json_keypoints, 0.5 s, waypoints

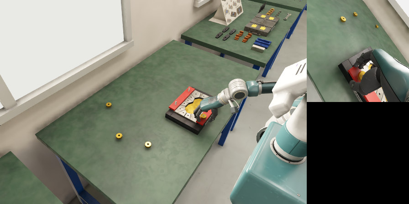R 354 -283 914, 0 -1 -100, 87 49 0, 39, tips 16 21 124, 24 73 125, 7 76 126, -10 40 66, -21 39 59. Base. Camera 131 435 1696, 43 -58 -69, -79 -62 2
{"arm": {"points": [353.5, -282.7, 1034.3, 328.0, -297.8, 914.4, 379.4, -269.1, 914.3], "thumb": [15.5, 20.7, 123.9], "index": [23.9, 72.8, 125.3], "middle": [6.7, 76.2, 125.7], "ring": [-10.2, 40.2, 66.1], "little": [-21.1, 39.2, 59.2]}, "base": [0.0, 0.0, 0.000]}

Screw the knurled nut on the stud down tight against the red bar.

{"arm": {"points": [368.6, -300.4, 1036.1, 344.4, -314.9, 915.9, 395.1, -286.7, 916.3], "thumb": [15.5, 20.4, 124.0], "index": [23.9, 73.0, 125.3], "middle": [6.7, 73.2, 125.7], "ring": [-10.4, 40.5, 65.6], "little": [-20.7, 39.2, 59.2]}, "base": [-0.3, 0.1, 0.000]}
